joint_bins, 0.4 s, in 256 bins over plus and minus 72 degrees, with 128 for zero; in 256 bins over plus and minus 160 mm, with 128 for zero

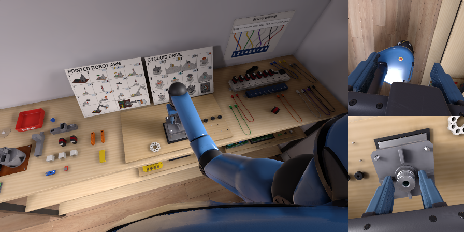R joints -7 20 84 0 -104 7, 553 -154 997, 0 0 -100, 0 100 0, 44. L joints 86 -2 115 0 -113 0, 103 548 1012, 0 1 -100, 100 -8 0, 94. Torso joints 845. Base. Head -15 57. Camera 98 -18 1758, 53 -14 -84, -26 -97 0

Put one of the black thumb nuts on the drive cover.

137 130 131 128 123 97 97 128 128 128 128 128 128 255 128 128 128 128 128 128
